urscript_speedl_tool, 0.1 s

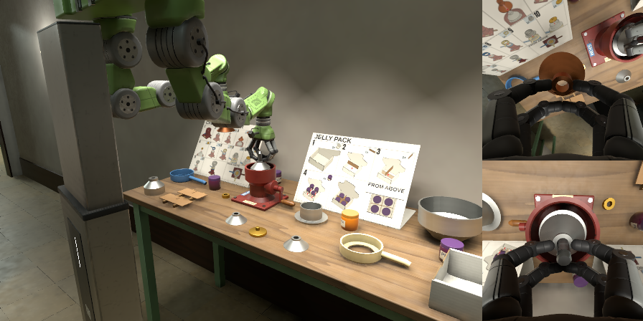R 77 394 1369, -2 100 0, -79 -2 62, 22, tips 18 -18 131, 18 20 132, -18 6 130, -18 -6 130. L -93 265 1505, 0 100 0, 39 0 -92, 24, tips 19 19 131, 18 -21 131, -18 -6 131, -18 5 131. Base. Camera 1344, -1 27 96, 100 3 0

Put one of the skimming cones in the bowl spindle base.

speedl(in_tool([-0.001, -0.001, 0.030, 0.00, 0.00, 0.00]), a=5) # right
rq_move(241) # right
set_thumb([0.000, 0.000, 0.000]) # right
set_index([0.000, 0.000, 0.000]) # right
set_middle([0.000, 0.000, 0.000]) # right
set_ring([0.000, 0.000, 0.000]) # right
speedl(in_tool([0.000, 0.000, 0.000, 0.00, 0.00, 0.00]), a=5) # left
rq_move(236) # left
set_thumb([0.000, 0.000, 0.000]) # left
set_index([0.000, 0.000, 0.000]) # left
set_middle([0.000, 0.000, 0.000]) # left
set_ring([0.000, 0.000, 0.000]) # left
set_base([0.000, 0.000, 0.00])
